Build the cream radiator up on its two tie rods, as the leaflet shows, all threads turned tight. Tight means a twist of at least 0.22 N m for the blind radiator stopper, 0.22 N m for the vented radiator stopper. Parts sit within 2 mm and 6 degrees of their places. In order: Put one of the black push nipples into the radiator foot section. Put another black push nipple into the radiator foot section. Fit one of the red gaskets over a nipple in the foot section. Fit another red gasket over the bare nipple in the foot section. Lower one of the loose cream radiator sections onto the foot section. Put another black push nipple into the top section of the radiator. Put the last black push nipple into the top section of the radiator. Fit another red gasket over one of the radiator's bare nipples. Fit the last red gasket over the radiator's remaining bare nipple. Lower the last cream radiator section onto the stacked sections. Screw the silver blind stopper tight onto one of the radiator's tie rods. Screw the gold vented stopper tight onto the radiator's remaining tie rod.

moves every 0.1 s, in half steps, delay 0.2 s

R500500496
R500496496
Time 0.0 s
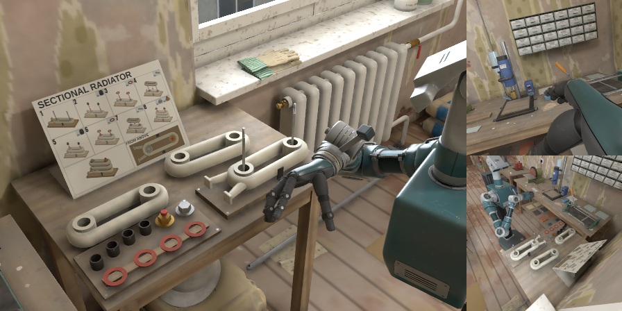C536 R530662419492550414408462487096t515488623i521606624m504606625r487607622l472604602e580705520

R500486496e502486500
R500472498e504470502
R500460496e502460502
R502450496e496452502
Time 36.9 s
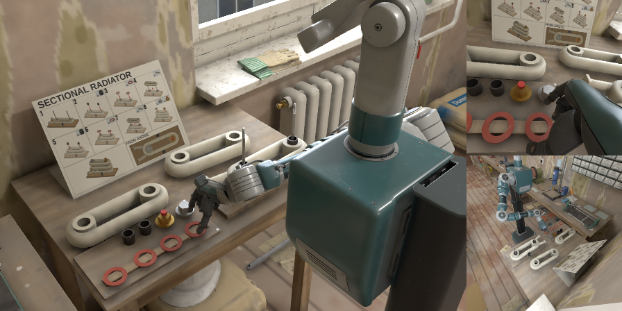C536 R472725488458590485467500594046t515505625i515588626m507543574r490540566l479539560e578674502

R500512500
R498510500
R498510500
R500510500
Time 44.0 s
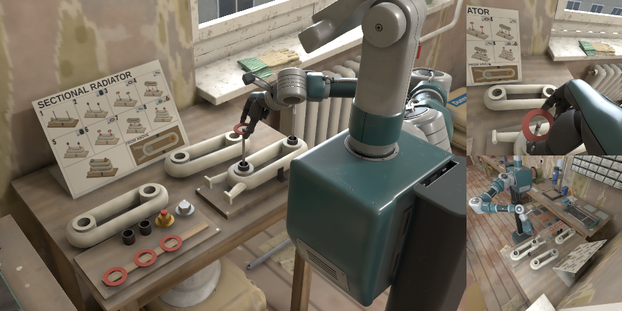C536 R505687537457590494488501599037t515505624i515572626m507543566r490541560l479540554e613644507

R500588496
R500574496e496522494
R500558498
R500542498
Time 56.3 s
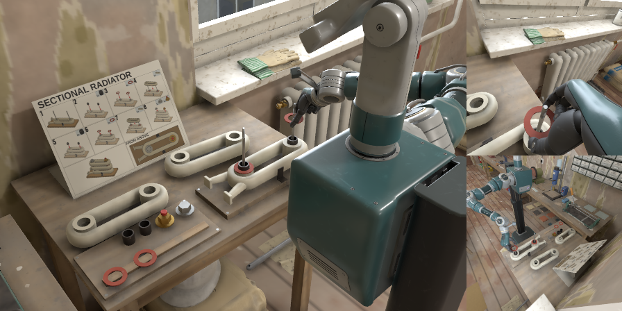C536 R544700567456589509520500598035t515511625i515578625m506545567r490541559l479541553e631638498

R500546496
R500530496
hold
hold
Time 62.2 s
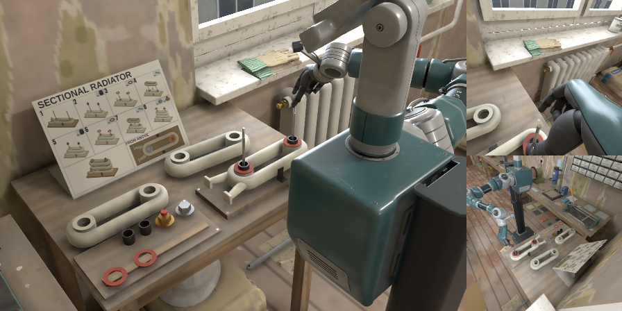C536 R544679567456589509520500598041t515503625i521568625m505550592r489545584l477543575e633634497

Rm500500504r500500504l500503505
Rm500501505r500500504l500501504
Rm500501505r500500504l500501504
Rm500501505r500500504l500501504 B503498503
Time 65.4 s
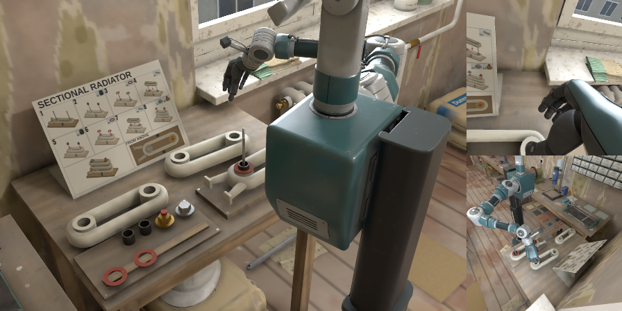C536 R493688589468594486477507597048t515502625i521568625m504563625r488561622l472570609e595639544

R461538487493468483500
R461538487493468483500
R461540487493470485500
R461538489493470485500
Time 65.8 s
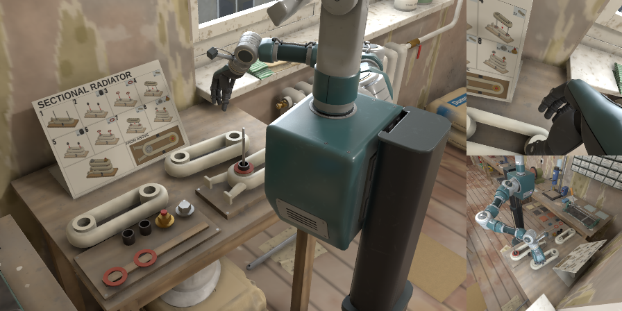C536 R485697587484595475457516589048t515502625i521568625m504563625r488561622l472570609e584644547

R463540487491470483500
R461540487493470483500
R461538487493470485500
R465534487493472485500
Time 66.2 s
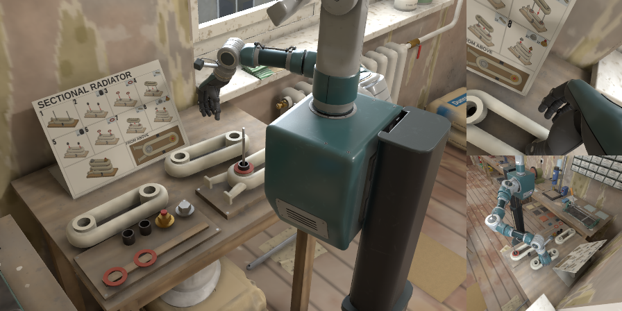C536 R478705585502594467441528576048t515502625i521568625m504563625r488561622l472570609e570648548

R471530488495476488500
R477524490497482492500
R485516491498486494500
R492506493
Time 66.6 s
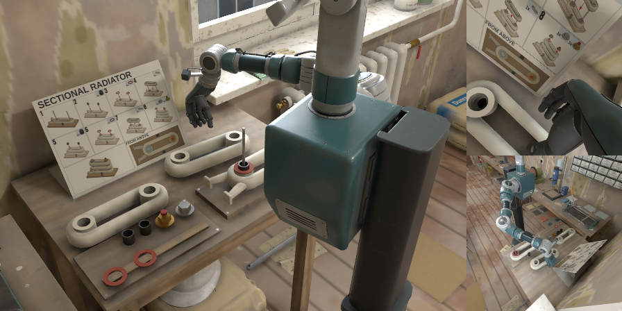C536 R471712583517592465431537562048t515502625i521568625m504563625r488561622l472570609e555651547

hold
R500498498500500500500
hold
hold
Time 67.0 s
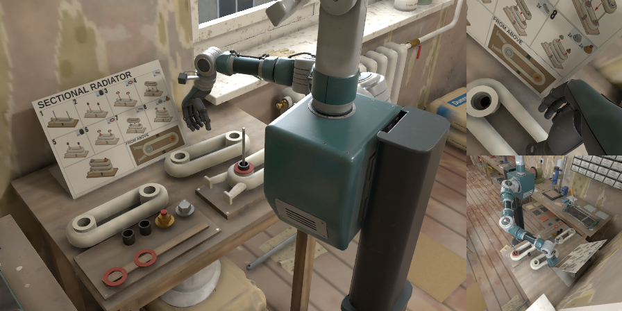C536 R470714582521591465429539559048t515502625i521568625m504563625r488561622l472570609e550652546

R502512498
R502528498
R502544496
R500552496e487516491
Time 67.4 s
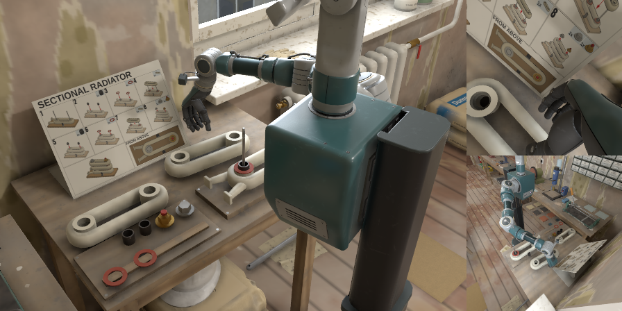C536 R470716582521591465429539558048t515502625i521568625m504563625r488561622l472570609e550652546

R500554496
R502550496
R505542492
R505534490
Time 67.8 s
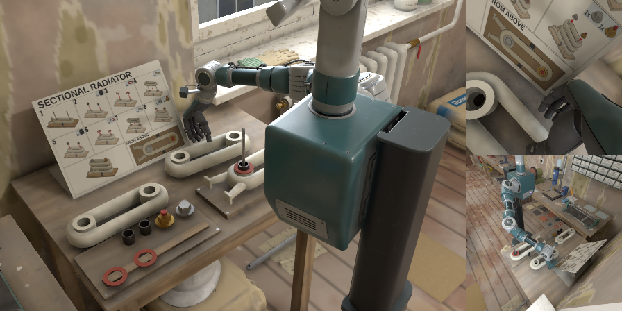C536 R470727582521591464429539558048t515502625i521568625m504563625r488561622l472570609e548656544

R507524486
R509514483
R507504486
hold
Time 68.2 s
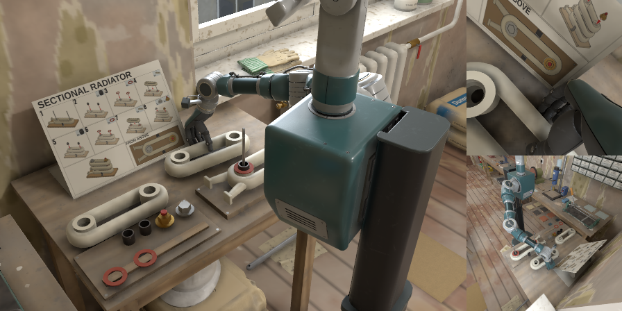C536 R471734580521591464429539558048t515502625i521568625m504563625r488561622l472570609e547659543

hold
hold
Rt500519500i501493501m500488496r501486494
Rt499526501
Rt500532497i500492500m500489496r501488494
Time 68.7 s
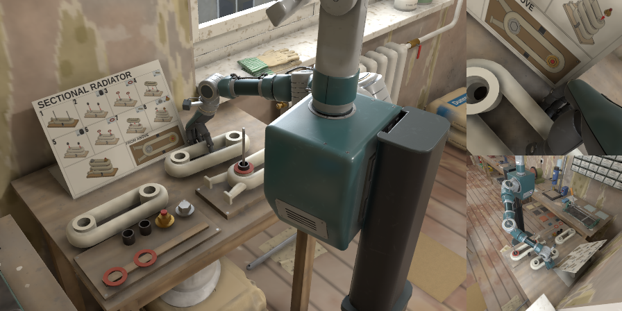C536 R471734579521591465429539558047t515503625i521567625m504563625r488561621l472570609e549660543

Rt503536490i499499499m500499501r500498500
R502496496t502536488i499487496m501488494r501490494
Rt500536487i499485495m501487493r502488492
Rt499535485r502487493
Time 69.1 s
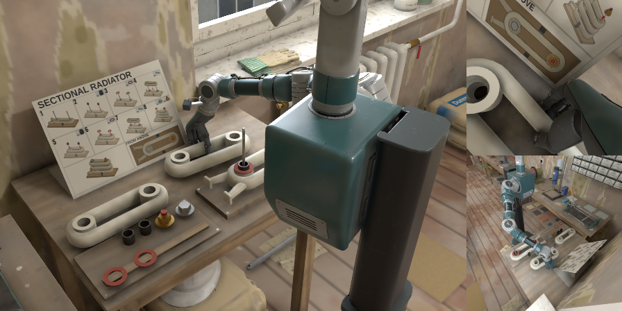C536 R472734579521591465429539558023t515523625i521564626m504559625r488554619l472570609e549660543

Rt497536485m501487493r501488493
Rt496537485i499487496m501488494r500487493
Rt495537485
hold
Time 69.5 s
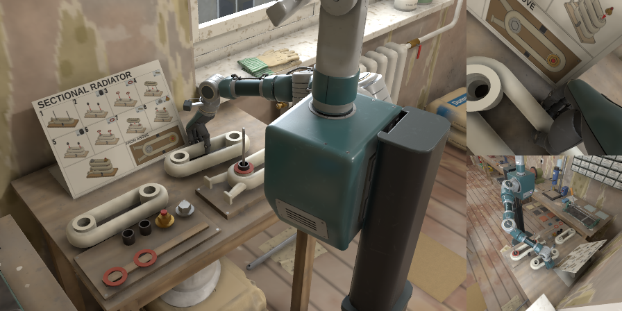C536 R472735579521591465429538558021t515524624i521562626m504558624r488553617l472570609e550660543

hold
R498478500t501536486r498489495
R500460498t500536486r498488494
R504432496t499536486
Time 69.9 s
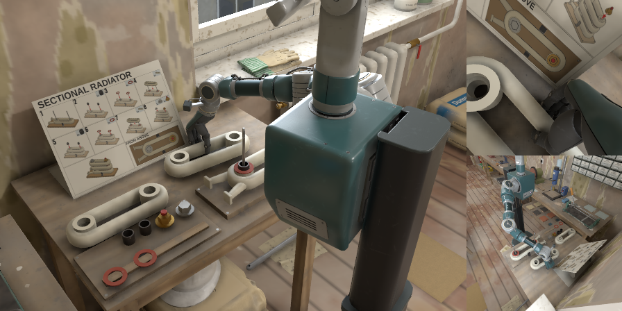C536 R472735579521591465429538559021t515524624i521562626m505558624r491553618l472570609e550660543

R513408491t497535486r501487493
R523390488t494535486i500484495r501488493
R533396482496496498500t493535486e541458515
R542406479e543460513
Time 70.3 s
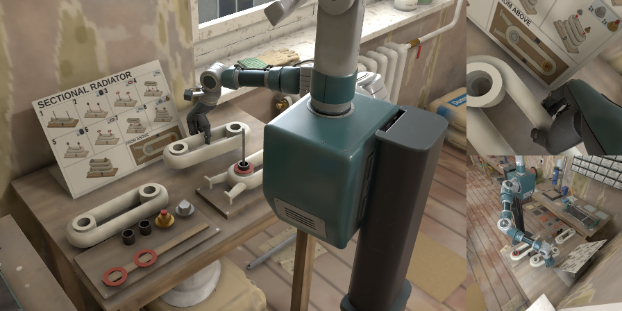C536 R474723578520592466429538559021t517525624i521564627m504559625r488553617l472570609e555656545

R548416475496496498500e547466509
R548416475496496498500e550466506
R548416475496494498500e550468502
R548414475e544468501
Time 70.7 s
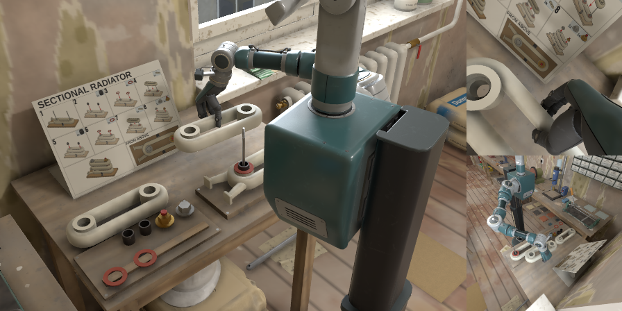C536 R483705574521592467427537557021t515525624i521564627m504559625r484552617l468570609e568648548

R548416475496496498500e542468499
R550418474496496498500e542468497
R552420474496494498500
R558428472
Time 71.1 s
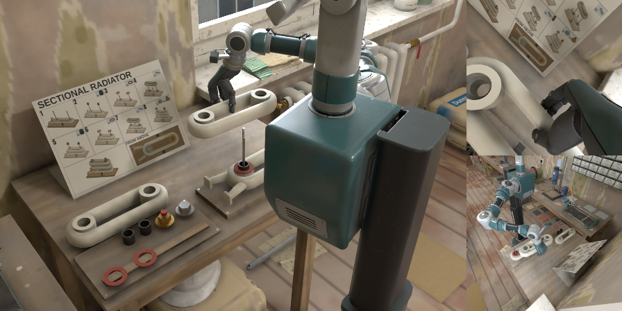C536 R493690570522592468425537555021t515525624i521564627m504559625r484552617l468570609e580641548

R562438468496496498500
R569452465496494498500
R569464465
R556476472496496496500
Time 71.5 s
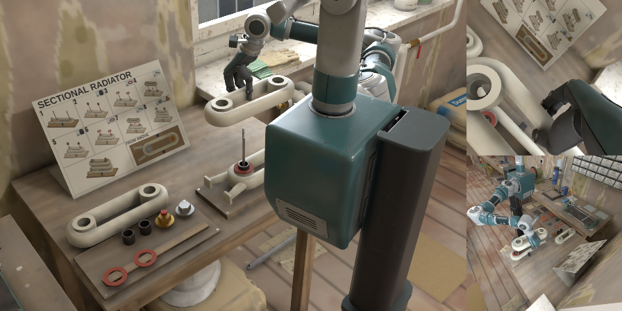C536 R506677564523592468423537552021t515525624i521564627m504559625r484552617l468570609e592635546

R537486481
R517492489
R504492496
hold
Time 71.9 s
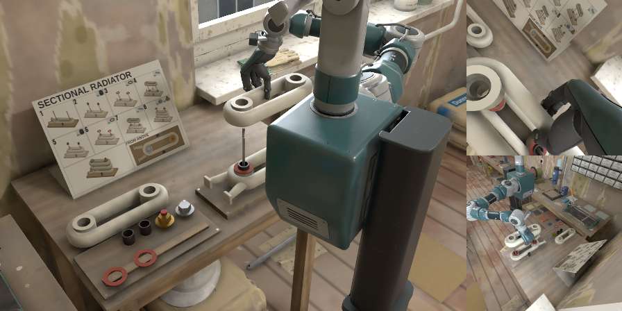C536 R517675559524592469422537550021t514524624i521564627m504559625r484553617l468570609e604631541

R500490498496500498500
hold
R500492498494500496500
R500500496492498495500
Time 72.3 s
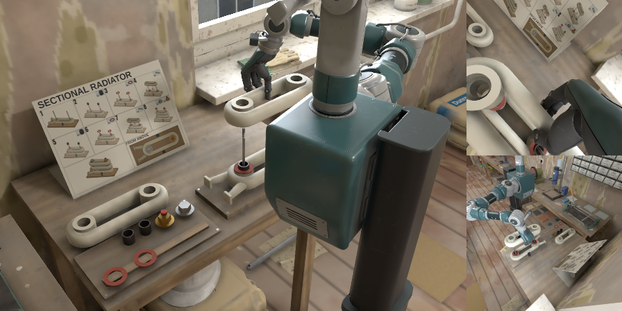C536 R517675559524592468422538550021t514525624i521564627m504559625r484553617l468570609e604630541

R502512494490496495500
R502520494490496495500
R502524496
R500528498
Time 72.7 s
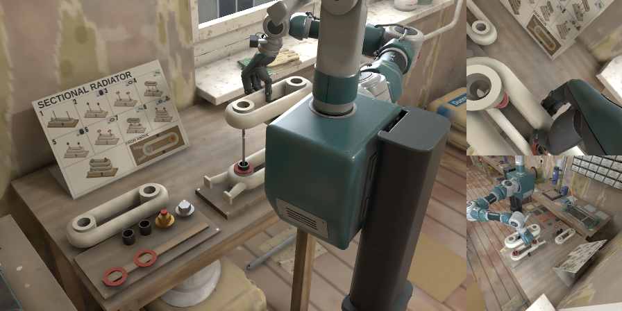C536 R518678558526590465422541547021t514525624i521564627m504559625r484553617l468570609e604631541

R500534498
R500544498
R500554496
R500558498
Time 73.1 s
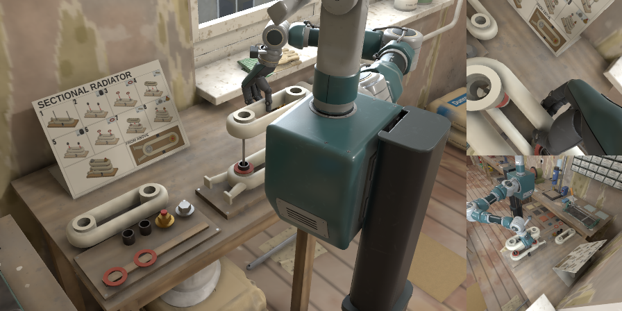C536 R518686558527590464422542546021t514525624i521564627m504559625r484553617l468570609e604632541

R500558498
R498554498
R498548498
R500536498
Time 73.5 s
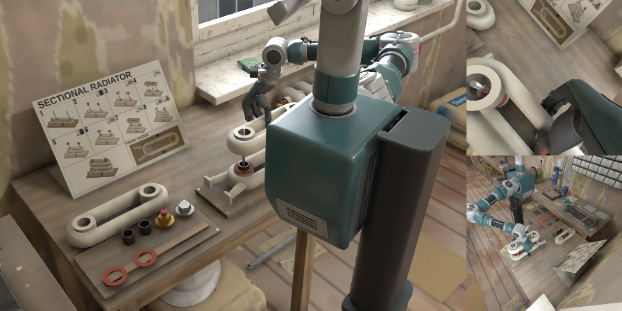C536 R518701558527589464422542546021t514525624i521564627m504559625r484553617l468570609e603635541

R500522496
R500506496
hold
hold
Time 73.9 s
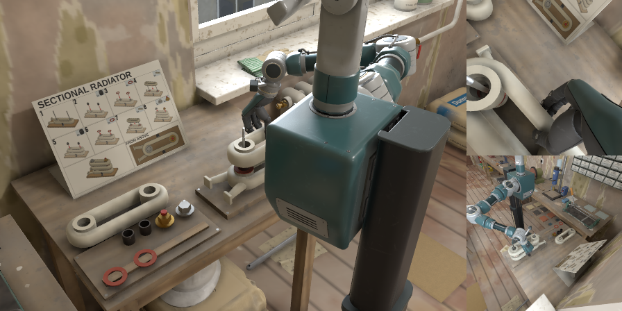C536 R518710558526590464422542546021t514525624i521564627m504559625r484553617l468570609e602637541

hold
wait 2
R498488500
hold
R498488498
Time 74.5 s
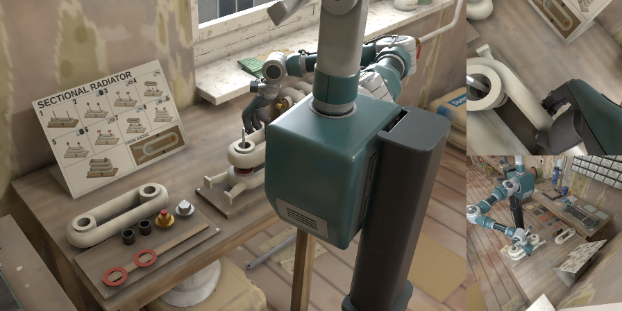C536 R518710558526590464422542546021t514525624i521564627m504559625r484553617l468570609e602637541

hold
hold
R500494498
R500498498498502500500
R498504498
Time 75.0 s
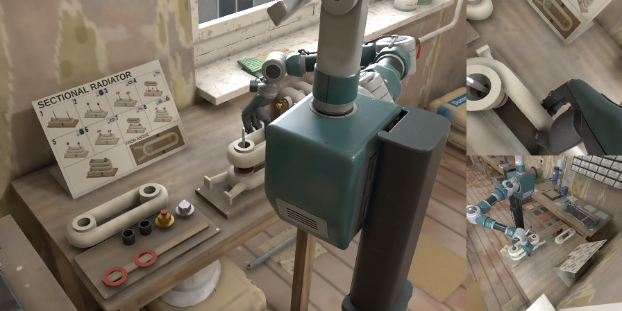C536 R518710558526590464422541546021t514525624i521564627m504559625r484553617l468570609e602637541

R498504498
R498506498
R500506500
R500506498
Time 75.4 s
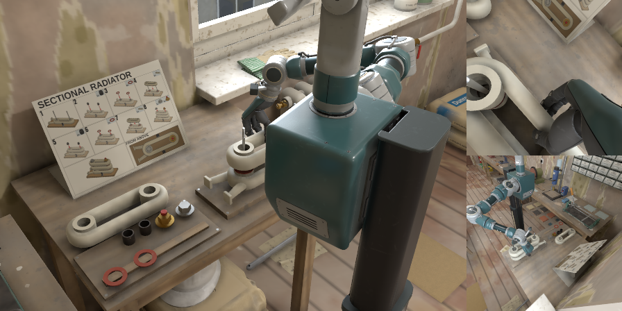C536 R518712558525590464422541547021t514525624i521564627m504559625r484553617l468570609e602638541

R500504498
hold
hold
Rt501510498i500504500m500504499r499505501l504507500
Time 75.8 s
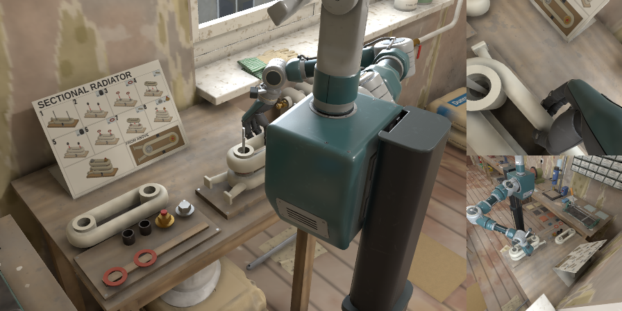C536 R518715559525590464422540547021t514525624i521563627m504559625r484552617l468570609e602639541

R500498496498500498500t503480500i499509500m501507499r499508500
Rt505476501m501507499r501507499
Rt506476500i499509500m501507498r501507499
R502508496502500500500t499491500i500510500m500509500r500511502
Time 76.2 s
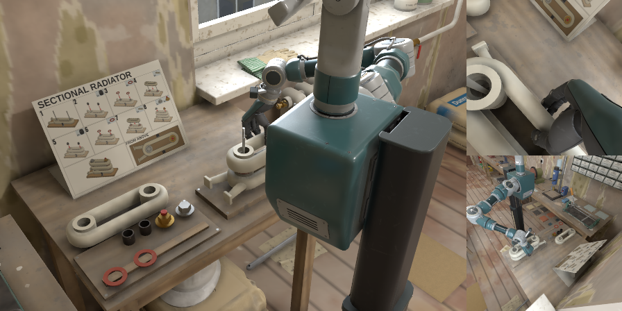C536 R518714558525590464422541547034t516518624i521569627m505564624r484557617l469576609e601639541

R502508496t496501499m499512502r500514504
Rt496505500i501504499r501513503
Rt498504500m499504501r502508503
Rr502504502
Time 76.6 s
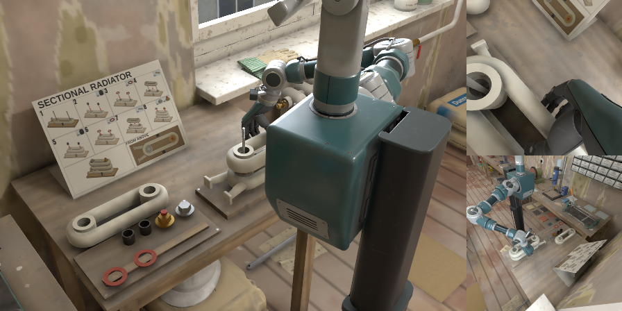C536 R518716558526590465422541547059t516503624i521580627m505576624r485571619l471577609e601639541

hold
Rt500501500
hold
R500496498
R498486500
R496474504
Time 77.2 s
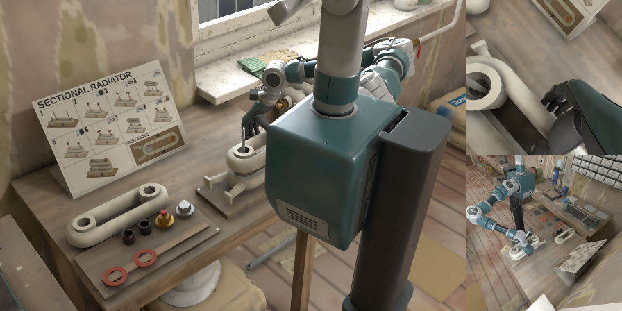C536 R518716558526590465422541547057t515506624i521580626m504578625r487577621l472577609e601639541

R498456502
R500442498
R500424496
R500412496e510472499
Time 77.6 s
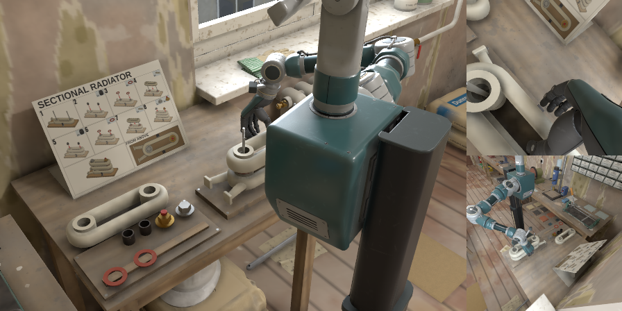C536 R517709559526590465422541547057t515507624i521580626m504578625r487577621l472577609e601638541

R500406498
R500408496
R500416496
R500424496
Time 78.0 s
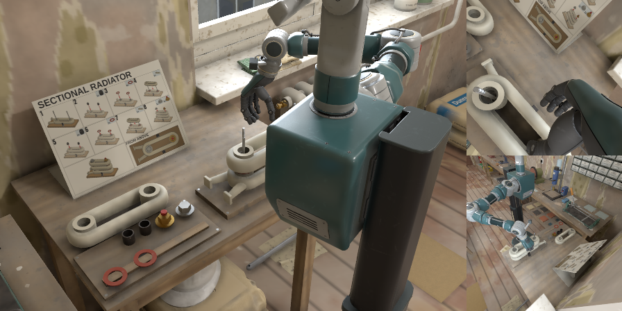C536 R517691559525590465422540547057t515507624i521580626m504578625r487577621l472577609e603633541

R498440496
R498458498
R500478498
hold
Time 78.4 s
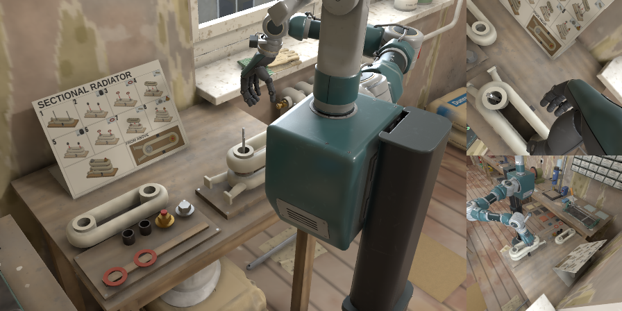C536 R517677559526590465422540547057t515507624i521580626m504578625r487577621l472577609e603631541

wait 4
R500500496
hold
R500500496
hold
hold
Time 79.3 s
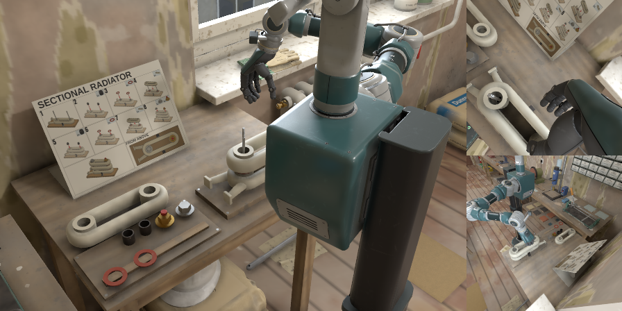C536 R517675559526590465422541547057t515507624i521580626m504578625r487577621l472577609e603631541

B499501499
B492505492
B480513478
B467523463
B459530453
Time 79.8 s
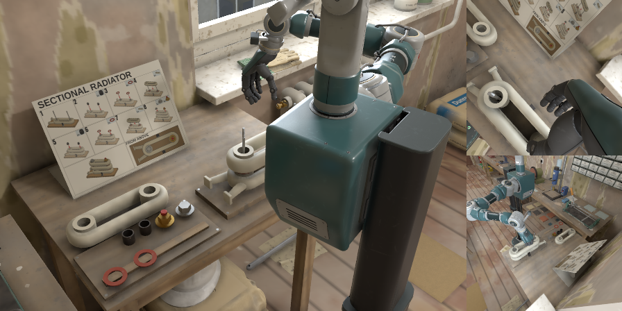C536 R519676558525590464422541548057t515507624i521580626m504578625r487577621l472577609e604631540

B455532450
B458530454
R496504506 B467524463
B480515477
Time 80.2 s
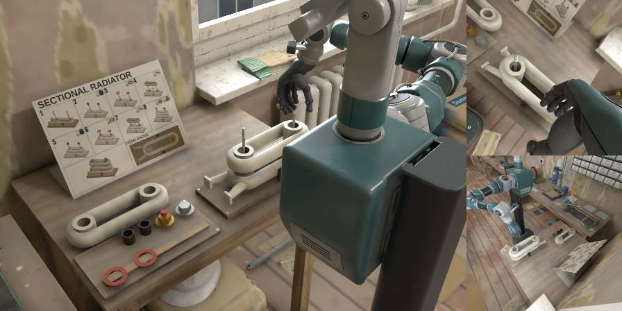C536 R544675539520590462430540558057t515507624i521580626m504578625r487577621l472577609e623631513

hold
hold
hold
hold
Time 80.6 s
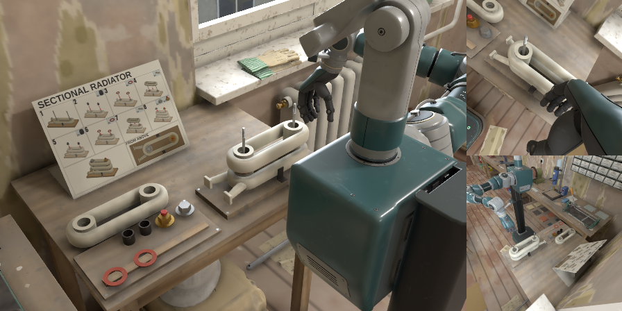C536 R553675530518590461433540562057t515507624i521580626m504578625r487577621l472577609e633631495

hold
hold
hold
hold
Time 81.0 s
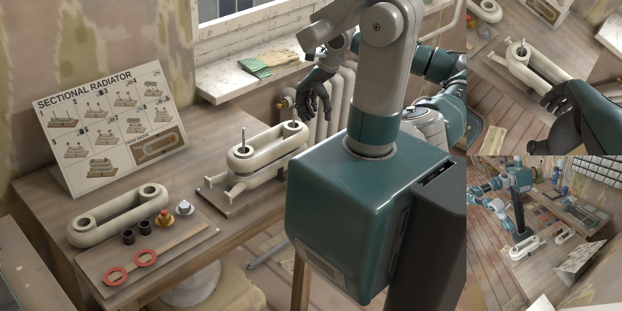C536 R552675532518590460433541562057t515507624i521580626m504578625r487577621l472577609e632631497

hold
hold
R487504491502502502500t499503500i497501500m500492497r501492497l502493499
R471508484502506504500t500504500i494500499m502467466r502464469l507466481
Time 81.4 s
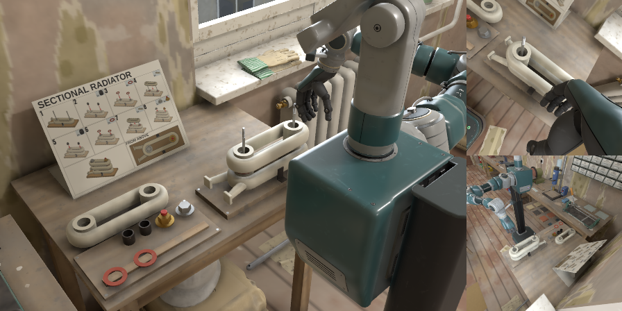C536 R552675532518590460433541562057t515507624i521580626m504578625r487577621l472577609e632631497

R450516474504512504500t500511500i495492499m502468450r503466445l507463455
R432522469506514506500t500503500i497499500r502479452l502475454
R416528464505516508500t500501500i499503500m501497485r501498476l501497473
R409532459505520510500m500499498l501501494
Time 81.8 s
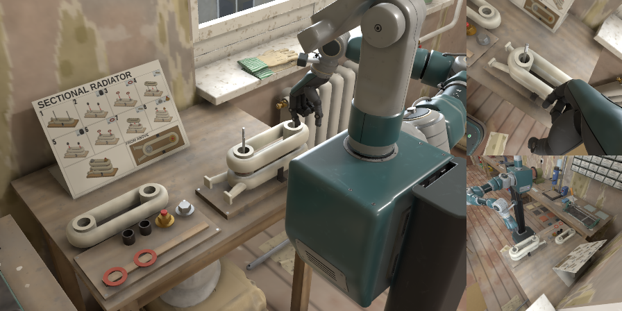C536 R545678528513591461436538567032t515513624i516576625m506544584r490540578l477538577e631632498

R407534457507522511500m500500498r500500499l501500498
R407534457507520511500l500500498
R407532457507520513500l500500498
R407534457505520512500e436534523
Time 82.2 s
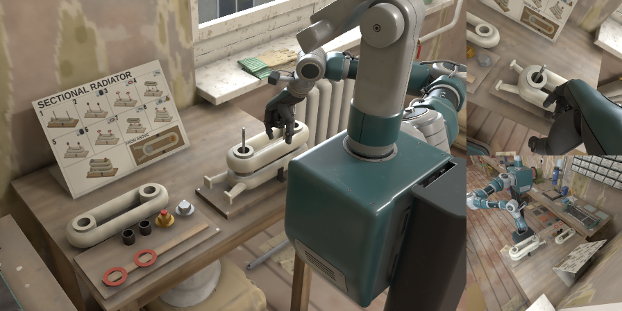C536 R525685520502593464444530577035t515512624i515581625m506544575r490540566l479539561e622638503

R407534455505520510500
R407532457507520511500
R407534457507522511500
R407534457507522511500
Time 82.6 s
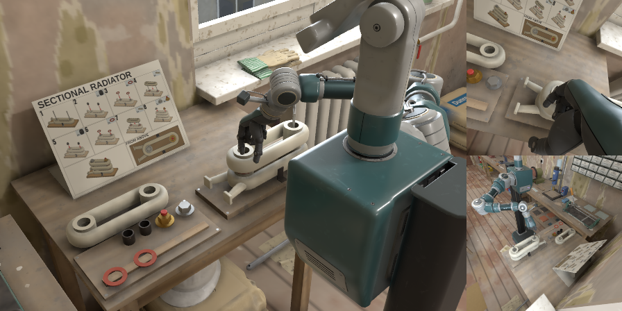C536 R505692511489594468453523585035t515512624i515582625m506544574r490540566l479539560e608646508

R407534457507520511500
R407534455507520511500e404544495
R407534455507520511500
R407534457507520511500
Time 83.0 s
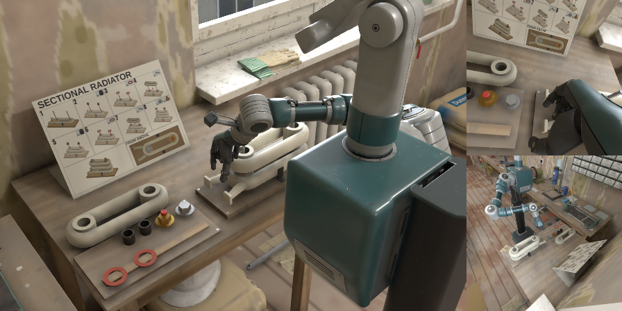C536 R485700503478594476465516592035t515512624i515582625m506544574r490540566l479539560e589657509

R407536457505520510500
R407534455505522510500e402538465
R407534455507522511500e401532459
R405534457507520511500e403530451
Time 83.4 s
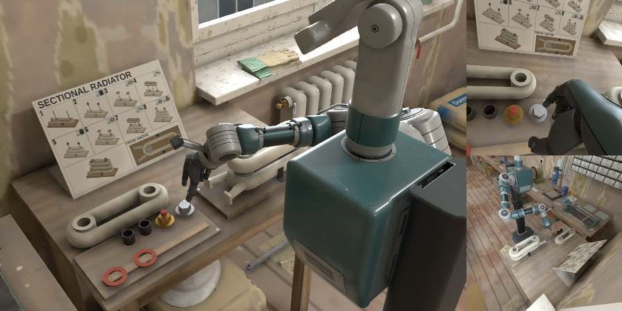C536 R465707495468593483478510597035t515512624i515582625m506544574r490540566l479539560e568666505

R407534457507520511500e406528443
R409534457507520511500e408522437
R415532458507518511500e415516434
R424528464505516508500e426510437
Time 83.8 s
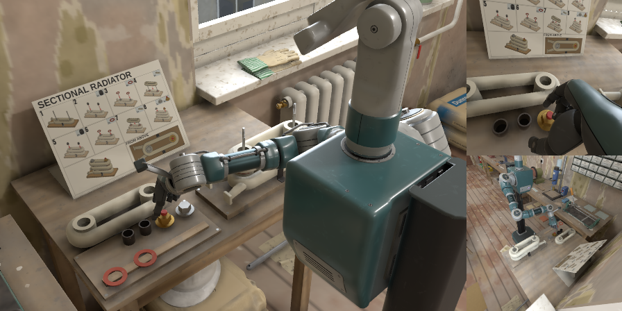C536 R444714486459591494493504600035t515512624i515582625m506544574r490540566l479539560e547673494

R444520472504512506500e443504450
R463514481504508504500e460494469
R483506491e479490488
R494500498500502502500
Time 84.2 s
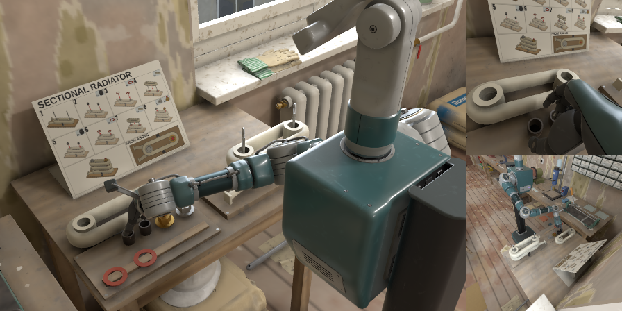C536 R430720479454589501503500600035t515512624i515582625m506544574r490540566l479539560e531675481

hold
hold
hold
hold
R502500498
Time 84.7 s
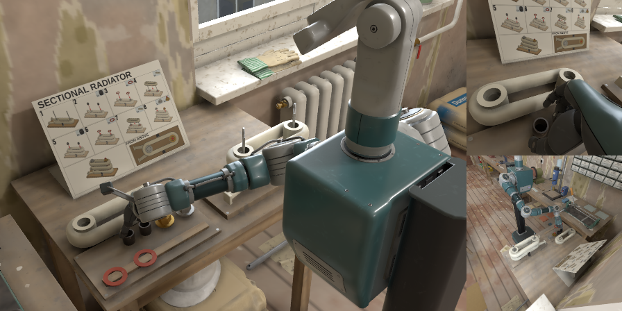C536 R428720479453588502504500600035t515512624i515582625m506544574r490540566l479539560e528674480

R502500500
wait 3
R502510502
R504524504
R504532506
